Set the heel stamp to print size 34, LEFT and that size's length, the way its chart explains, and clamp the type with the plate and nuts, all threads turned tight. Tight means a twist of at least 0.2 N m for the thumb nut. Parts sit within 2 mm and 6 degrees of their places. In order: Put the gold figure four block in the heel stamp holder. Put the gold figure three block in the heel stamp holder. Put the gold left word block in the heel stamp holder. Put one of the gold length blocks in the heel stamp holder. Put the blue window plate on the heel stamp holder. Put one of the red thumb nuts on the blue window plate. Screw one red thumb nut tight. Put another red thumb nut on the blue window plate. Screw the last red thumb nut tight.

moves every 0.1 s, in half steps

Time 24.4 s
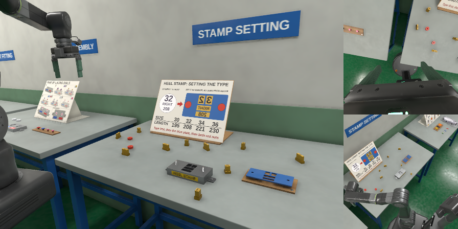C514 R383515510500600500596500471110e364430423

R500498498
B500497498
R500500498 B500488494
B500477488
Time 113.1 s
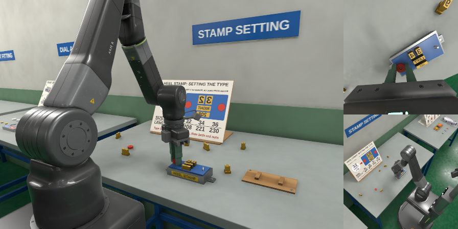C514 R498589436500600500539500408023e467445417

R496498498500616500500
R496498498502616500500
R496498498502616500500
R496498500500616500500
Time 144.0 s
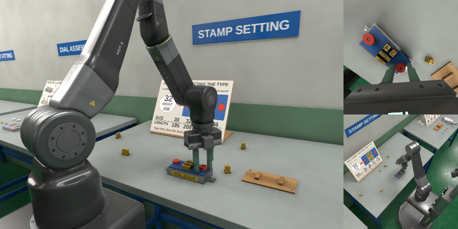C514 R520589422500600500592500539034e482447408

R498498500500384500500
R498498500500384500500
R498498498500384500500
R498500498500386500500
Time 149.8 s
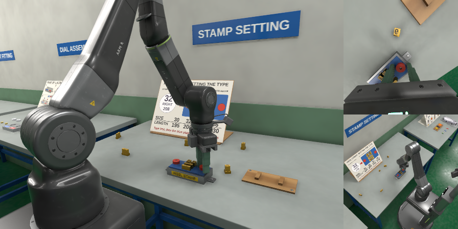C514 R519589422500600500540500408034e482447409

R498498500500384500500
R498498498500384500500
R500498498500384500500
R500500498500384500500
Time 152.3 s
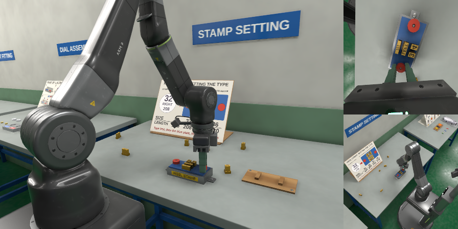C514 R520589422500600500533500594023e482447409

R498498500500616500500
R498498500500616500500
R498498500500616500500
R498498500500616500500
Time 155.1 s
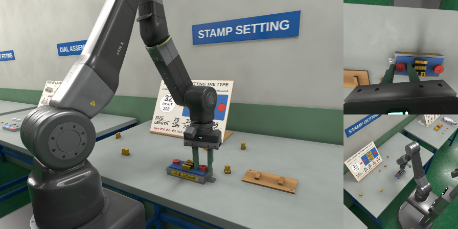C514 R520589422500600500408500539034e482447409

R498500498500436500500
R498498498500410500500
R498498498500392500500
R500498498500384500500
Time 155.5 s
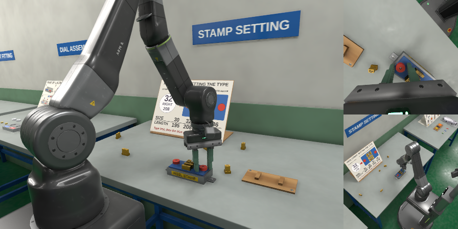C514 R519589422500600500405500469034e482447409

R500498500500384500500
R498500500500384500500
R498500498500384500500
R498498498500384500500
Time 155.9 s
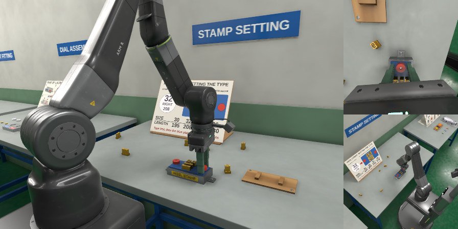C514 R520589422500600500465500406034e482447409

R498498498500384500500
R498498500500384500500
R498498500500384500500
R498498498500384500500
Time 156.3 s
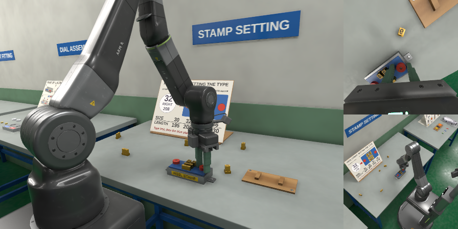C514 R519589422500600500541500409034e482447409

R498500498500384500500
R500500498500384500500
R500498500500384500500
R498498500500384500500
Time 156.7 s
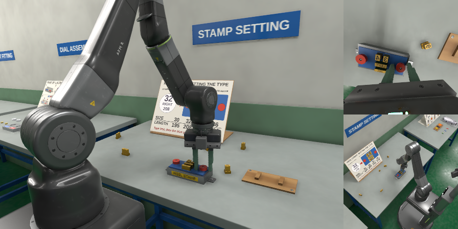C514 R520589422500600500599500486034e482447409

R498498498500382500500
R498500498500382498500
R498500500500384498500
R498498500500384500500
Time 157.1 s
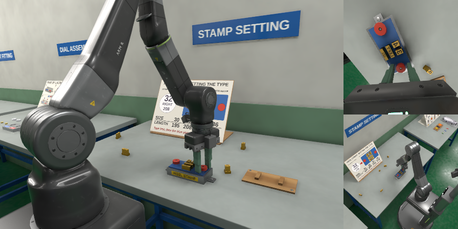C514 R519589422500600500573500569034e482447409

R500498498500384500500
R500498498500384500500
R498498498500388500500
R498500500500402500500
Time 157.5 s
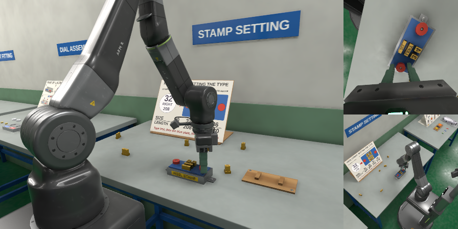C514 R520589422500600500495500600034e482447409

R498500498500422500466
R498498498500454500500
hold
hold
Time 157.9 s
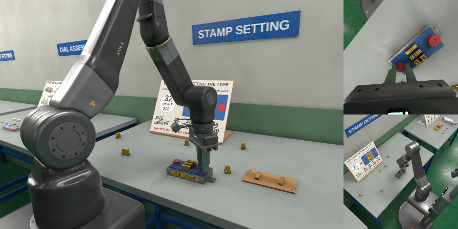C514 R520589422500600500467500594023e482447409

hold
hold
R498498500502526500500
R498498500502556500500
R498498500500578500500
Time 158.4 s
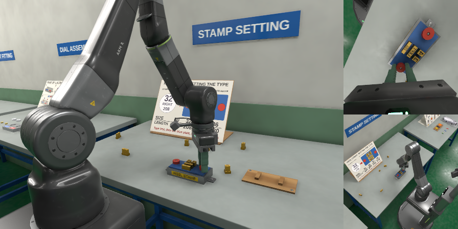C514 R520589422500600500495500600023e482447409

R498498500500594500500
R498498500500600500500
R498498500500602500500
R498498500500602498500
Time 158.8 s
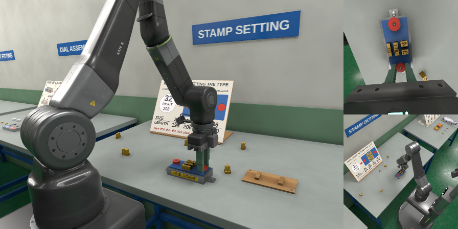C514 R520589422500600500566500575023e482447409

R498498498500602498500
R498498500500602500500
R498498500500602500500
R498498500500602500500
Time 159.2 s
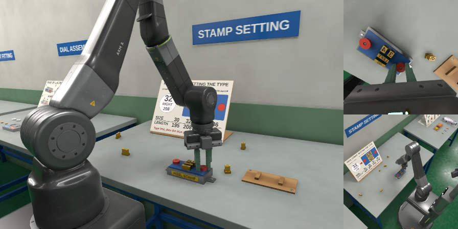C514 R520589422500600500600500507023e482447409

R498498500500602500500
R498498500500602500500
R498498500500602500500
R498498500500602500500
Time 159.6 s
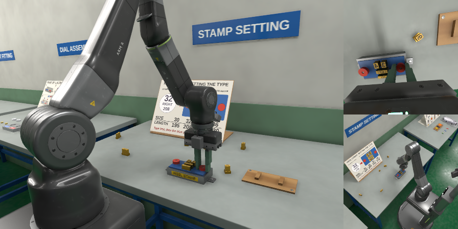C514 R520589422500600500575500434023e482447409

R498498500500602500500
R498498500500602500500
R498498500500602500500
R498498500500602500500
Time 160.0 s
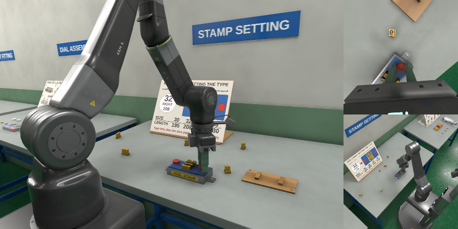C514 R520589422500600500507500400023e482447409

R498498500500602498500
R498498500500602498500
R498498500500600500500
R498498500500592500500
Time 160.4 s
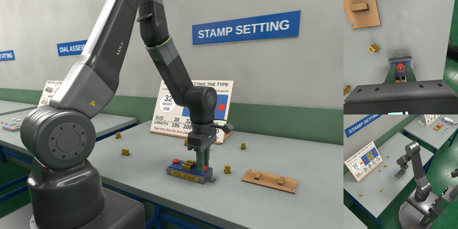C514 R520589422500600500436500423023e482447409

R498498500500582500500
R498498500500572500500
R498498500500562500500
R498498500500552500500
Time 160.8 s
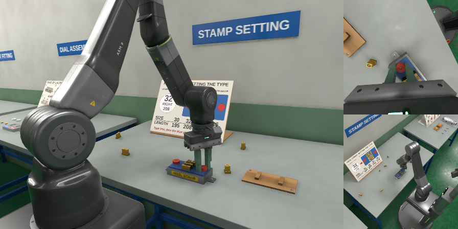C514 R520589422500600500407500463023e482447409

R498498498502544500500
R498498498502536500500
R498498498500528500500
R498498498498518500500
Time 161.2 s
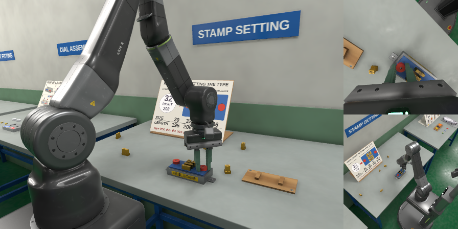C514 R520589422500600500401500484024e482447409

hold
hold
R498498498500504500510
hold
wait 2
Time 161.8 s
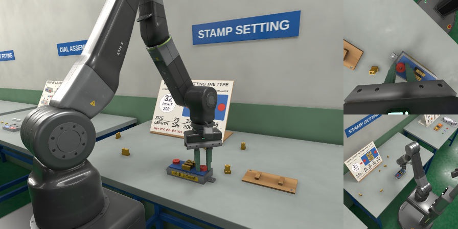C514 R520589422500600500401500486032e482447409

hold
hold
hold
hold
R498484500
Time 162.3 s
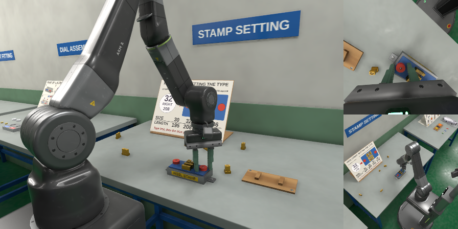C514 R519589422500600500401500487034e482447409

R498464498502500498536
R494434494
R485412489
R473406482
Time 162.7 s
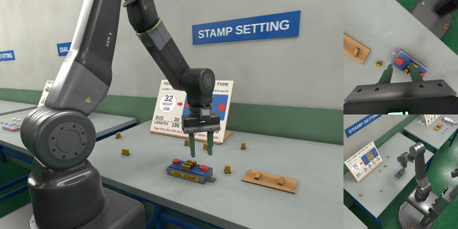C514 R517573420501600501401501487055e473439400

R464414474
R467440476
R477466481
R489486491
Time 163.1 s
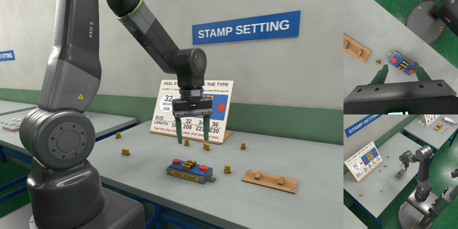C514 R511562416501600501401501487070e460432388

hold
hold
hold
hold
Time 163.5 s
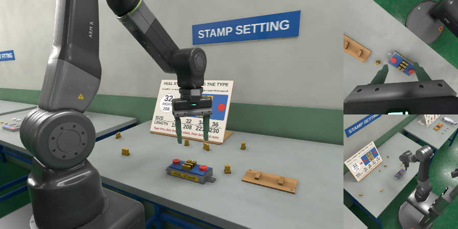C514 R511562416501600501401501487070e459432387

R498498500
hold
hold
hold
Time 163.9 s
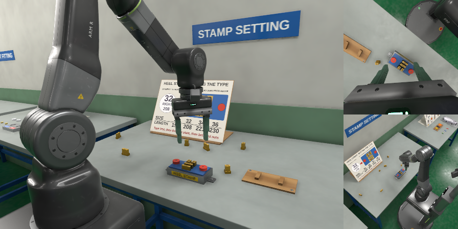C514 R511562416501600501401501487070e459432387

hold
hold
hold
hold
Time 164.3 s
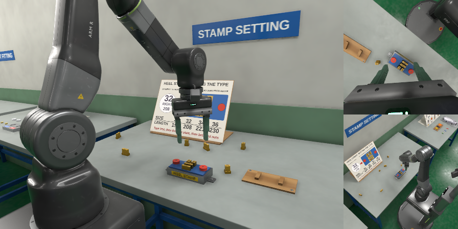C514 R511562416501600501401501487070e459432387

done
